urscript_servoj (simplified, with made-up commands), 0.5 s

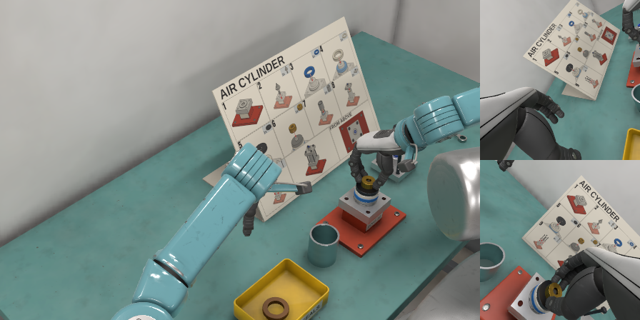R joints 134 40 -101 123 76 -72 74, 513 -102 126, -1 -1 -100, 97 24 -1, 19, tips 15 30 124, 24 65 125, 6 64 125. L joints 116 54 -72 120 79 -86 50, 525 189 172, 0 0 -100, -96 28 0, 57, tips 15 -10 124, 21 -83 126, 4 -83 125. Torso joints 150. Base. Camera -159 616 1005, 64 -40 -66, -52 -85 0
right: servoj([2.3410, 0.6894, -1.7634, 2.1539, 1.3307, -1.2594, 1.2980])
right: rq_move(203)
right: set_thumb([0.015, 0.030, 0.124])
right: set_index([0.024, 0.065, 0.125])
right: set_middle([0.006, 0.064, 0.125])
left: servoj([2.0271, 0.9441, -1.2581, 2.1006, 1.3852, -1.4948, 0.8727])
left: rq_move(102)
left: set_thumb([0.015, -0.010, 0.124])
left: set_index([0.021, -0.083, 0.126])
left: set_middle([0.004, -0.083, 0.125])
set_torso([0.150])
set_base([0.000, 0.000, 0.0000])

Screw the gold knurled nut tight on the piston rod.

right: servoj([2.4390, 0.2504, -1.8997, 1.8323, 1.6592, -1.7720, 2.3976])
right: rq_move(243)
right: set_thumb([0.016, 0.042, 0.120])
right: set_index([0.023, 0.059, 0.124])
right: set_middle([0.006, 0.057, 0.123])
left: servoj([2.0245, 0.9445, -1.2596, 2.1020, 1.3830, -1.4928, 0.8738])
left: rq_move(101)
set_torso([0.151])
set_base([0.000, 0.000, -0.0001])
